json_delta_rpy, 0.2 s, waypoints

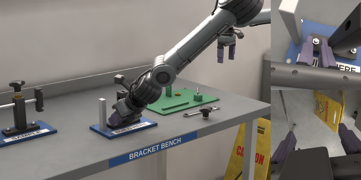R 552 -335 57, 0 0 -100, 0 -100 0, 94. L 369 643 42, 75 -8 -66, -10 -100 1, 17. Base. Camera -629 1628 557, 65 -71 -28, -74 -68 -1

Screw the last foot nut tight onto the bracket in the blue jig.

{"right": {"position": {"x": 0.5, "y": 0.0, "z": 0.6}}, "left": {"position": {"x": 0.2, "y": -0.4, "z": -0.3}, "rotation": {"roll": 0.1, "pitch": 0.2, "yaw": 0.1}}, "base": {"forward": 0.1, "left": 0.0, "turn_left": 0.0}}
